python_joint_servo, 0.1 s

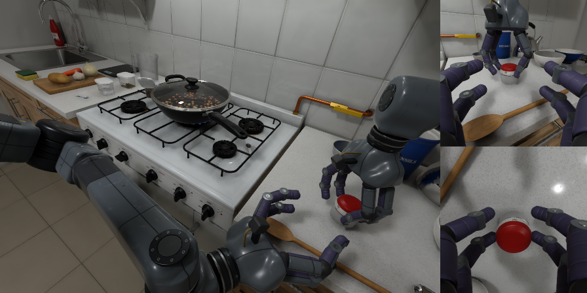R joints 105 56 -116 73 -78 80 148, 681 -372 968, -1 0 -100, 69 72 0, 54, tips 22 -37 176, 22 36 176, -22 37 177, -22 -37 177. L joints 52 6 -89 108 145 71 -8, 535 -317 1009, 88 -47 0, -47 -88 0, 91, tips 22 55 176, 22 -55 176, -22 -54 176, -22 54 176. Torso joints 647. Camera 224 -290 1352, 69 43 -58, 57 -82 8
right.servo_j([1.833, 0.983, -2.019, 1.282, -1.363, 1.401, 2.586])
right.gripper.move(0.054)
right.move_thumb(0.022, -0.037, 0.176)
right.move_index(0.022, 0.036, 0.176)
right.move_middle(-0.022, 0.037, 0.177)
right.move_ring(-0.022, -0.037, 0.177)
left.servo_j([0.902, 0.099, -1.560, 1.880, 2.529, 1.246, -0.144])
left.gripper.move(0.091)
left.move_thumb(0.022, 0.055, 0.176)
left.move_index(0.022, -0.055, 0.176)
left.move_middle(-0.022, -0.054, 0.176)
left.move_ring(-0.022, 0.054, 0.176)
torso.move(0.647)

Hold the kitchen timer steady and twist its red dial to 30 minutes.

right.servo_j([1.835, 0.984, -2.019, 1.284, -1.364, 1.402, 2.587])
right.gripper.move(0.095)
right.move_thumb(0.022, -0.060, 0.176)
right.move_index(0.022, 0.060, 0.176)
right.move_middle(-0.022, 0.024, 0.171)
right.move_ring(-0.022, -0.023, 0.171)
